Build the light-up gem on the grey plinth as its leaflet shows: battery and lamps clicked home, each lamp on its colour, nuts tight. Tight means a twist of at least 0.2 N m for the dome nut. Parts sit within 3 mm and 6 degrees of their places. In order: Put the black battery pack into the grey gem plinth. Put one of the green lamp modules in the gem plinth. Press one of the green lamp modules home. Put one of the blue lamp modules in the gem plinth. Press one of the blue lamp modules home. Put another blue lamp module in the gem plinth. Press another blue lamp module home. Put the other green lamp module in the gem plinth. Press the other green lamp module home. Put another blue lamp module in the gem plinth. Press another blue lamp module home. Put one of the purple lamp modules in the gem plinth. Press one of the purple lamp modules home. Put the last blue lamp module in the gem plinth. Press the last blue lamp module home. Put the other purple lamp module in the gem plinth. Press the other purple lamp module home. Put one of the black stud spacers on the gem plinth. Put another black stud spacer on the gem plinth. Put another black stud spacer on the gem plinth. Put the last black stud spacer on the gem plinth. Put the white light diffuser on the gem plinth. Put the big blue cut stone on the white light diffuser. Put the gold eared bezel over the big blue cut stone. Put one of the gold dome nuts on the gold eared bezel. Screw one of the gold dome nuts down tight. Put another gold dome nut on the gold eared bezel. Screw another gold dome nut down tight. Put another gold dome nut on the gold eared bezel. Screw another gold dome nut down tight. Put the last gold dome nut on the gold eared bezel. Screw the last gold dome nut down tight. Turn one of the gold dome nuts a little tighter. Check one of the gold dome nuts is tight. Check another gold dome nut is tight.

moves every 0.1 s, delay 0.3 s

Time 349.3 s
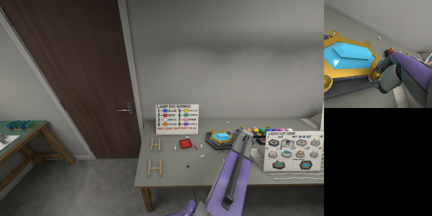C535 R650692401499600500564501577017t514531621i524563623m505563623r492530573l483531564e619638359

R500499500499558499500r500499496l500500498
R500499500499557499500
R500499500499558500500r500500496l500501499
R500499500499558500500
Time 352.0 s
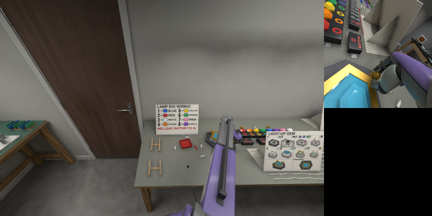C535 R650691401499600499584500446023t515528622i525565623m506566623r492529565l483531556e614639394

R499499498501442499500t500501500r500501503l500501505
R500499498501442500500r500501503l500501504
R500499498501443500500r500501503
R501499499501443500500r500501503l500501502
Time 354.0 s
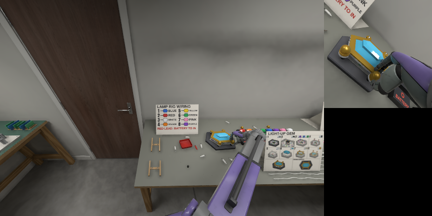C535 R650691401500600500483500599025t515527622i524566623m506568623r492531578l482532570e640638358

R500499499500507500500t501506498i499497499m500498499r500500499
R499500499500525500500t501510497i499494499m500496498r500499496l501499497
R499500499500543500500t501511497m500495497l502499496
R498499499500554499500i499494499r500499496
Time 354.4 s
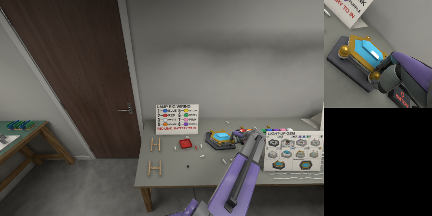C535 R650691401500600500485500599021t515529622i524565623m506564624r492531578l482532570e639638358

R499499500500557499500t503511496i499493498m500494497r500499496l502499496
R499499500501557499500t503512496i499492498r500499496l501499496
R499499500501557499500i498491498m499493498r500499496l501499496
R498499501500557499500r500499496l501499496
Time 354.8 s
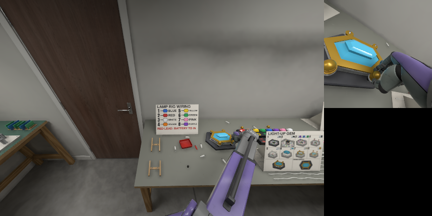C535 R650691401499600499540501592018t514531621i524564623m506564623r492530575l483531566e628638356

R499499501499557499500t503512496r500499496
R499499500499558499500r500499496l500500498
R499499500499558498500r500499496
R500499500499558499500
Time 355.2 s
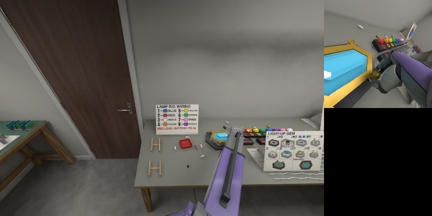C535 R650691401499600500592501540017t514531621i524564623m506563623r492529570l484530561e613638364

R500499500499557499500m500495498r500500496l500501499
R500499500499558500500
R500499500499558500500
R500499500499558501500t503513496r499501498l501501499
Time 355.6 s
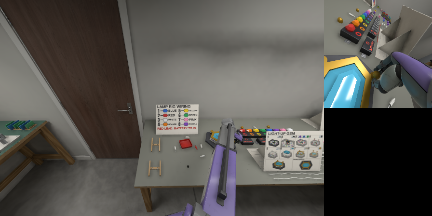C535 R650691401500600501594500466017t515531621i523564623m505562623r492528567l483530559e609638383

R500499500499554501500
R500498500499536501500
hold
R499498499500504500500
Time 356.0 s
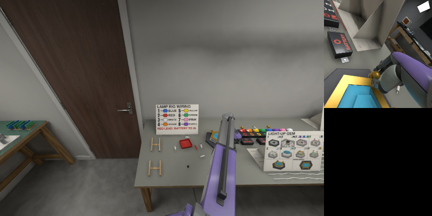C535 R650691401501600501544500410017t515531621i523564623m505562622r492529565l483531557e619639401

R500499499500501500500t503511496i499493498m501497498r500500498
Rt502509498i499494499m501498499
hold
Rt502509497m500497499
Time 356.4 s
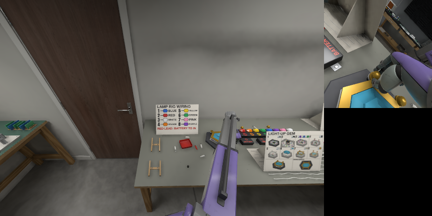C535 R650691401501600500523500403017t515531621i523564623m505562623r492529565l483531557e626639406

Rt502508498i499495499
R499499499500497500500t501503499i500499500m500499500r500500499l500500501
R499499499500491500500t501500500i500501500m500501500r500500501l500500501
R500499500500474500500t500499500i500501500r499500500l501500500
R500499500500457500500i500501500m500501500r500500499l501500500
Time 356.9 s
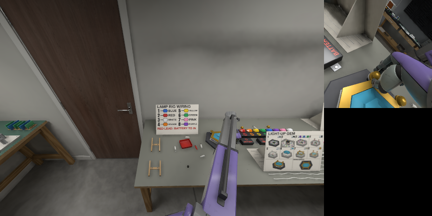C535 R650691401500600500523500403018t514530622i523564623m506563622r492529564l483531556e627639406

R499499499500446500500t500499500i500501500m500501500r500500499
R498499499500443500500t500497500i500503500m500503500
R499499499500443499500t500496500i500504500
R499499499501443499500
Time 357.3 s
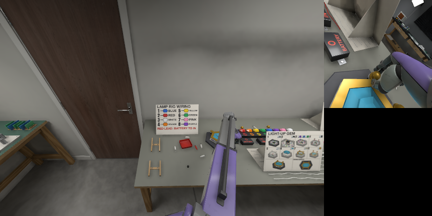C535 R650691401500600500550500414021t515529622i523565623m506565623r492529565l483531556e620639402

R499499499501442499500t500499500m500502500r500500504l500499505
R499499499501442499500r499501510l499500509
R499499498501443499500l500500506
R499499499501443500500l500502508
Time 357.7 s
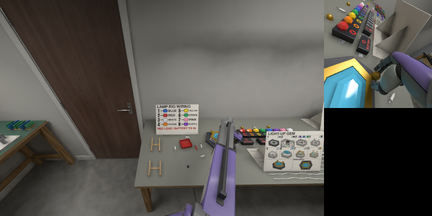C535 R650691401499600499596500471028t515525622i523569623m506568623r492529564l483531556e610638385

R500498499501443500500r500502505l500502507
R501498499501443500500r500501503l500501503
R501498499501443500500r500501502l500501502
R501499499501442501500l500500502
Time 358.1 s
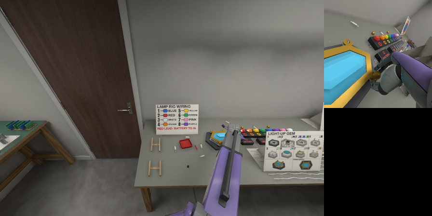C535 R650691401500600499593500537029t515525622i523569623m506569623r492529573l483531563e612638366

R500499500501442501500
R500498500502445502500l500500502
R500498500502463502500
hold
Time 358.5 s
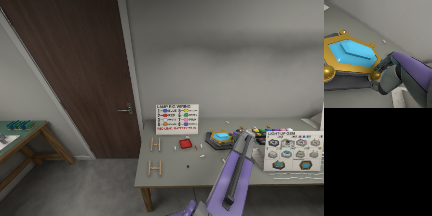C535 R650691401501600498534502594029t515525622i523569623m506569623r492531577l482532569e626638357

hold
hold
R499499500500500500500
Rt500504500i500494500m500497500
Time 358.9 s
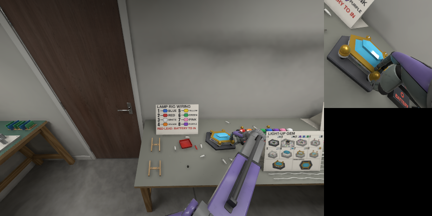C535 R650691401501600500482500598029t515525622i523569623m506569623r492531578l482532570e640638357

R499499500500501500500t500505500i500493499m500495500
Rt500505500i500492499m500495500
R500500500500501500500t500505500m500495500
R500500500500502500500t500499500i500501500m500495500
R499499499500503500500t501506498i499498500m500498499r500500499
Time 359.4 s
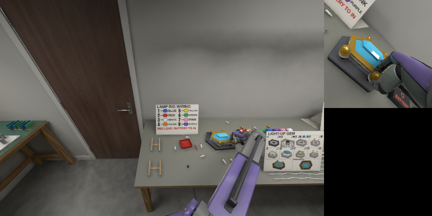C535 R650691401500600500482500598025t515527622i524567623m506568623r492531578l482532570e640638358

R499499499500515500500t502512496i499495499m500497498r500499496l501500497
R499500499500534500500l502499496
R499499500500550500500i499494499m500495498r500499496
R499499500500556499500t502512496i499493498r500499496l501499496
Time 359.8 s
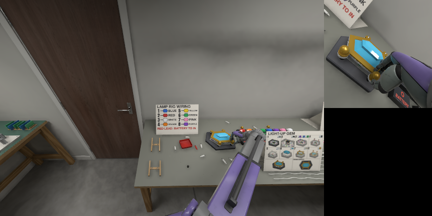C535 R650691401500600500485500599020t515528622i524564623m506563623r492531578l482532570e639638357

R499499500500557499500t502513496i499492498m499493498r500499496l501499496
R498499500500557499500m499493497r500499496l501499496
R499499500500557499500r500499496l501500496
R499499500500558499500t503513496r500499496
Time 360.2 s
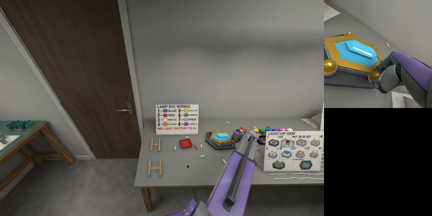C535 R650691401499600499539501592018t514530622i524564623m507564623r492530574l483531565e626638357

R499499500500558498500r500499496l500500498
R499499500499557498500i498492498m500494498r500499496l500500498
R500499501499558499500
R500499501499557500500r500500496l500501499
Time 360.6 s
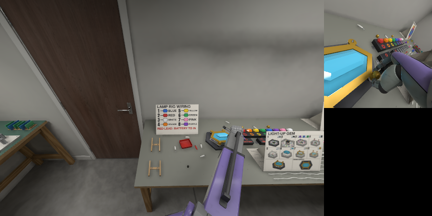C535 R650691401499600500592501539018t514531621i524564623m506563622r492529570l484530560e612638366

R500499500499557500500
R500499500499558500500
R500499500499558500500
R500499500499558500500
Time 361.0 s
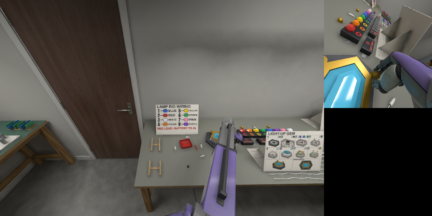C535 R650691401500600501594500466018t514531622i523564623m506563622r492528566l483530557e610639385

R500498500499547501500
R500498499499526501500
hold
hold
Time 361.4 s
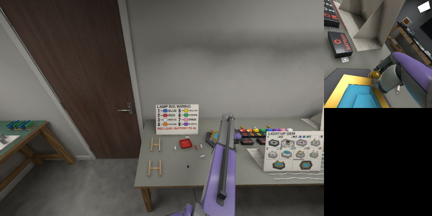C535 R650691401501600501544500410018t515531622i523564623m506563622r492528565l483531557e621639403

Rt502509497i499494499m500497499r500501498l501500500
Rt501507498i499495499m500498499
R500498499500497500500t500502500i500498500m500499500r500500499l501500500
R500499499500492500500t500501500i500501500m500501500r500499501l500500501
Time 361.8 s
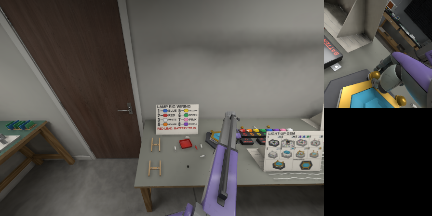C535 R650691401500600500523500403018t515530622i523564623m506563622r492528565l483531557e626639406

R499499499500475500500t500500499i500501500
R499499499500457500500i500501500m500501500
R499499499500445500500t500499500i500501500m500501500
R499499499500443500500t500497500i500503500m500503500
R499499500500443499500t500496500m500504499
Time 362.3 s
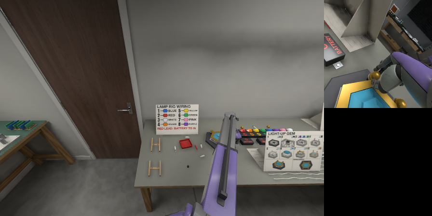C535 R650691401500600500535500406021t514529622i524565623m506564623r492528565l483531557e623639405

R499499499501443499500m500503500
R499499499501443499500t500499500r500500503l500501504
R499499499501442500500i500501500m500501501r499502506l499500506
R499499499501442500500r499502507l499501509
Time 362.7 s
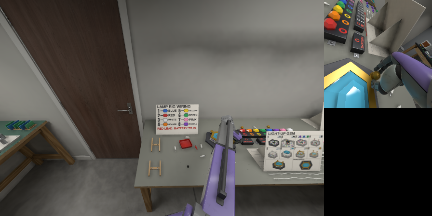C535 R650691401499600499589500454026t514526622i524568623m506567622r492528566l483531557e611638390

R499499499501443500500r499501505l500500505
R500499499502443500500r500501503
R501498499502443500500r500501503l500501502
R501498499502443500500r500501503l500501502
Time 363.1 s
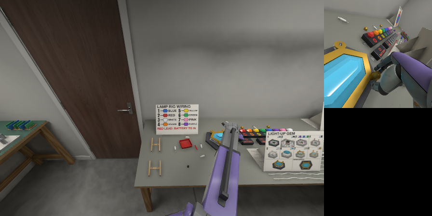C535 R650691401499600498598501519029t514525622i524569623m506569623r492529570l482531562e610638370

R501498499501443500500r500501503l500501502
R500499500501442501500l500500504
R500499500501445501500m501500500l500500504
R500499500502464501500
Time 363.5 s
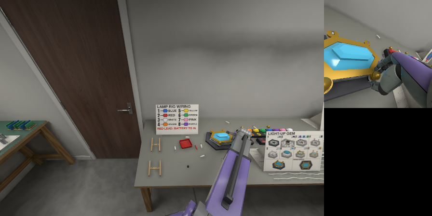C535 R650691401500600498558501581029t515525622i524569623m506569623r492530575l482532566e622638358

R500498500501484501500
hold
hold
hold
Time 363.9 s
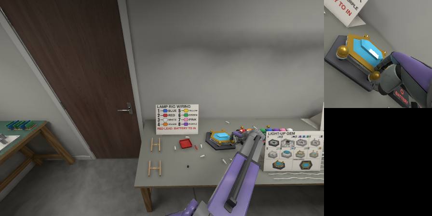C535 R650691401502600500486501599029t515525622i524569623m506569623r492531578l482532570e638638357

hold
hold
R500501500
hold
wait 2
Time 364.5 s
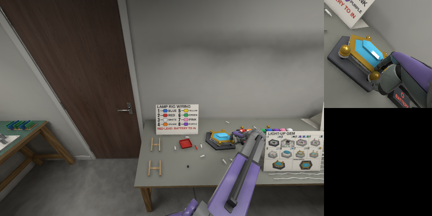C535 R650691401501600500483500598029t515525622i524569623m507569623r492531578l482532570e640638358

Rt500501501i500496500m500498500
R499499499500501500500t500505501i500493500m500494500
Rt500505500i500493499
Rt500506500i500494499m500494500
R499499500500502500500t501502499i500498500m500499499
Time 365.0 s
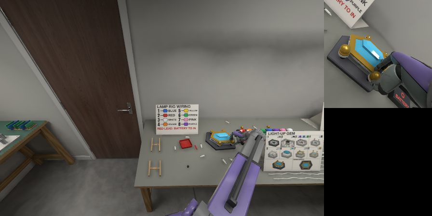C535 R650691401501600500483500598027t515526622i524567623m507568623r492531578l482532570e640639358

R499499500500507500500t501508497i499496499m499497498r500500498l501500499
R499499500500525500500t502514495i499493499m499494497r500499496l501499497
R499500499500543500500t502517494i499492498m499492497l502499496
R499499499501554500500t502516495m500493498r500499496l502499496
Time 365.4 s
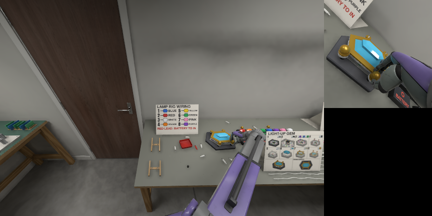C535 R650691401500600500485500599020t514528623i524564623m507564623r492531578l482532570e639638358

R499499500501557499500r500499496l502500496
R499499500500557499500i498492498r500499496l501499496
R499499500500557499500r500499496l501499496
R499499500500557499500t503514495r500499496l501499496
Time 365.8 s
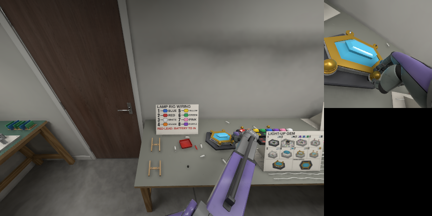C535 R650692401499600499530501595018t514530622i524563623m506564623r492530575l483531566e628638356

R499499500500557499500r500499496
R500499500499557499500r500499496
R500499500499558499500r500499496l500501499
R500499500499558499500
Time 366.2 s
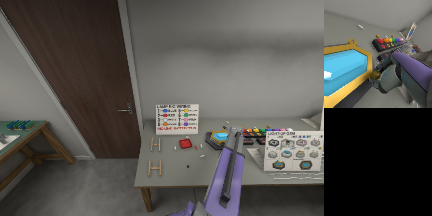C535 R650692401499600500592501540018t514531622i524563623m506564623r492529570l484530560e613638364

R500499500499558499500
R500499500499558500500r500500497l500501499
R500499500499558500500
R500499500499558501500
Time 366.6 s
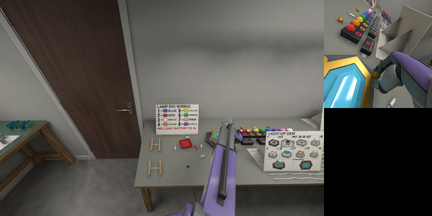C535 R650692401500600501597500475018t514530622i524563623m506563623r492528567l484530558e609639383

R500499500499554501500
R500498500499537501500
Rr499501498
hold
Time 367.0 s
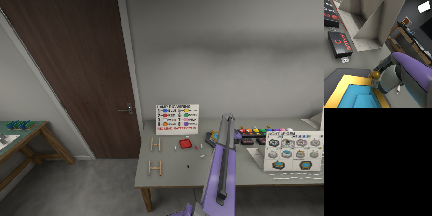C535 R650692401501600501553500415018t514530622i524563623m506563623r492528565l483531557e619639401

hold
hold
R499499499
R499499499500499500500t502507498i499496499m500496498r500500499
R499499499500496500500t499500500i500501500m500501500r500499500l501500500
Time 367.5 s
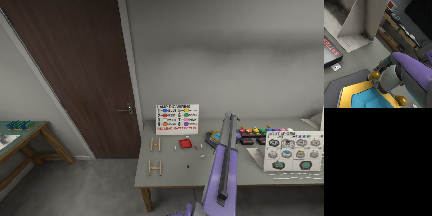C535 R650692401500600500523500403018t514530622i524563623m506564623r492529564l483531557e626639406

R499499499500484500500t500499500r499500500l501500500
R500499499500465500500m500501500r500501500l499500500
R499499499500450500500t500499500i500501500m500501500r500501500l499500500
R499499499500444500500m500501500l500500501
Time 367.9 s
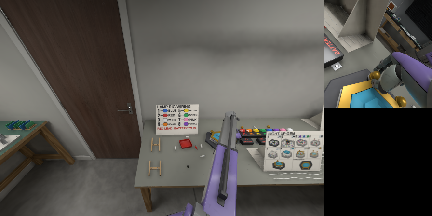C535 R650692401500600500526500404020t514529622i524564623m506565623r492528565l483531556e626639406

R499499499500443499500t499496500i500504500m500504500l501500500
R499499499501443499500i500503500
R499499499501442499500
R499499499501442499500t500499500
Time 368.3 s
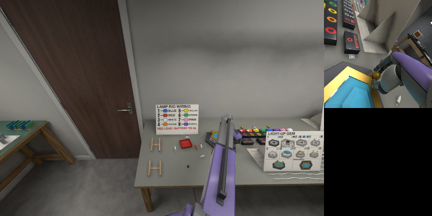C535 R650691401499600499578500438023t514528622i524566623m506566623r492529565l482531556e615639396

R499499499501442499500t501501500r500500503l500501504
R499499499501443500500i500501500r499501506l500500507
R500499498501442500500l500500510
R501498498501442500500l500500506
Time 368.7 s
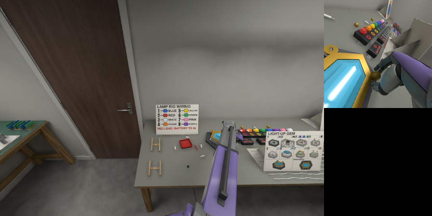C535 R650692401500600499600500509029t514525622i524568623m506569623r492529565l483531556e609639377

R501498499501443500500r500501503l500500506
R501498500502443500500r500501503
R501499500502443501500r500501503l500500504
R501498499501443501500r500501503l500501502
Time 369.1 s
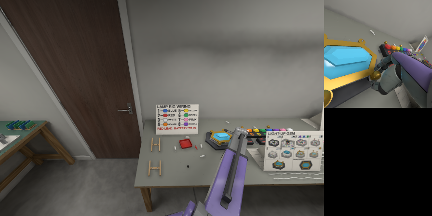C535 R650692401500600498565501576028t515526622i524569623m506569623r491530572l482531564e616638361

R500498500501454501500l500501502
R500498500501474501500r500500502l500501502
R499499500501491501500r500500501l500501502
hold
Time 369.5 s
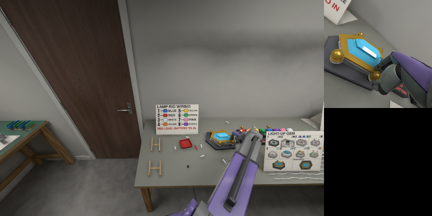C535 R650691401502600499497501600028t515526622i524569623m506569623r491531577l482531568e633638357

hold
Rt500501500i500498500m500498500
R500500499500501501500t500505500i500495500m500495500
Ri500495500m500495500
R499499500500501500500t500504500i500495500m500495500
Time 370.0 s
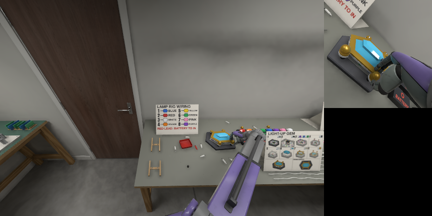C535 R650691401501600500483500598028t515526622i524569623m506569623r491532578l482532570e640639358

R499499500500502500500t500499500i500495499m500495500
R499499500500507500500t501505498i499497499m500497498r500499499
R500499499500525500500t502512496i499496499m500495497r500499496l501499497
R499499499500543500500t502517495i499495499m499494497l502499496
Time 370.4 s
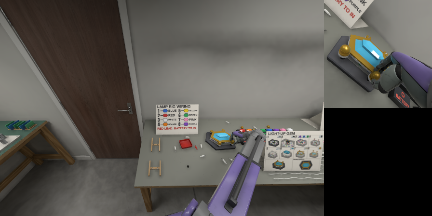C535 R650691401500600500484500599021t515529622i524564623m506565623r491532578l482532570e640639358

R499499499500554499500t502515495r500499496
R499499500500556499500i499493498m499492497r500499496l502500496
R499499501500557499500t502513496m500492497r500499496l501500496
R499499501500557499500i498492498r500499496
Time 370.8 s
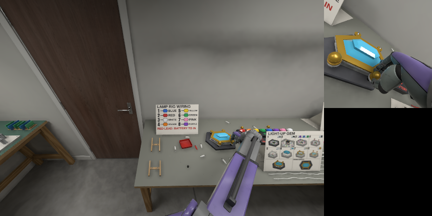C535 R650692401499600499522501598018t515531621i524563623m506564623r492531575l483531567e632639356

R499498501500557499500r500499496l501499496
R499498500500557498500r500499496l501500496
R500499500500558498500
R500499500499558499500r500499496l500500498
